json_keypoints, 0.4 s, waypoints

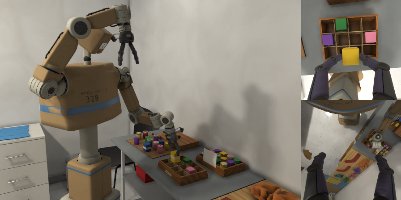R 240 57 709, 14 0 -99, 0 100 0, 126, tips 0 -74 146, 0 74 147. L 378 350 153, 15 23 -96, 83 -56 -1, 38, tips 0 27 145, 0 -27 146. Base. Camera 947 -972 781, -48 85 -21, 87 50 1
{"right": {"points": [223.0, 56.9, 827.6, 239.5, -16.0, 708.7, 239.5, 130.1, 708.8], "thumb": [0.0, -74.4, 146.1], "index": [0.0, 73.6, 146.7]}, "left": {"points": [359.8, 321.7, 268.0, 401.5, 333.5, 152.5, 353.7, 365.6, 152.8], "thumb": [0.0, 27.2, 145.4], "index": [0.0, -26.9, 146.1]}, "base": [0.0, 0.0, 0.000]}

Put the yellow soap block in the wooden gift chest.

{"right": {"points": [221.9, 57.0, 827.9, 238.4, -15.9, 709.0, 238.3, 130.2, 709.1]}, "left": {"points": [379.1, 307.7, 249.4, 414.4, 324.2, 133.9, 378.5, 347.6, 134.2], "thumb": [0.0, 6.5, 138.1], "index": [0.0, 5.0, 133.9]}, "base": [0.5, -0.2, 0.000]}
